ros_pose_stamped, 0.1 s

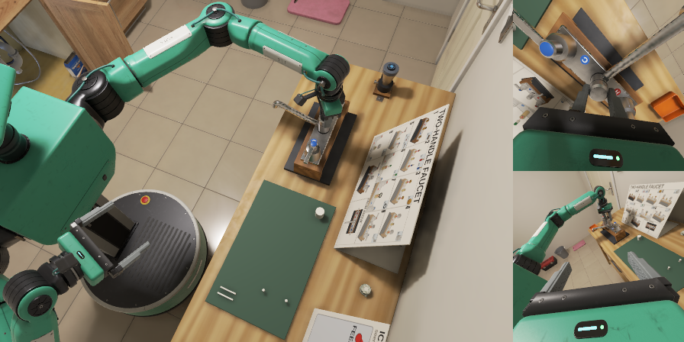R 389 -53 1180, 27 90 -35, 91 -36 -23, 110. L 660 515 950, 0 0 -100, -58 81 -1, 36. Base. Camera 798 -145 1937, -24 38 -90, 91 40 -7
right_pose: {position: {x: 0.3891, y: -0.0534, z: 1.1803}, orientation: {x: -0.714, y: -0.407, z: -0.412, w: 0.393}}
right_gripper: {position: 0.1100}
left_pose: {position: {x: 0.6600, y: 0.5153, z: 0.9496}, orientation: {x: -0.304, y: 0.953, z: -0.003, w: 0.002}}
left_gripper: {position: 0.0358}
base: {forward: 0.0000, left: 0.0000, turn_left: 0.000}

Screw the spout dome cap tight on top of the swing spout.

right_pose: {position: {x: 0.3889, y: -0.0536, z: 1.1803}, orientation: {x: -0.714, y: -0.407, z: -0.413, w: 0.393}}
left_pose: {position: {x: 0.6599, y: 0.5151, z: 0.9502}, orientation: {x: -0.297, y: 0.955, z: -0.003, w: 0.001}}
left_gripper: {position: 0.0510}
base: {forward: 0.0000, left: -0.0001, turn_left: 0.000}
